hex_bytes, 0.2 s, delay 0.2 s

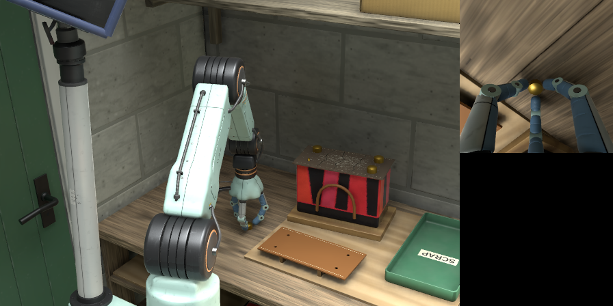R 3 969 1555, -1 100 1, 29 0 96, 29, tips 0 -24 146, 19 10 146, -20 10 146. Base. Camera 990, -2 44 90, 100 5 0

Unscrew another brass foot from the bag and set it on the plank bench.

7878B85E771F83BBE8BB0800800800800800800800800800800800800
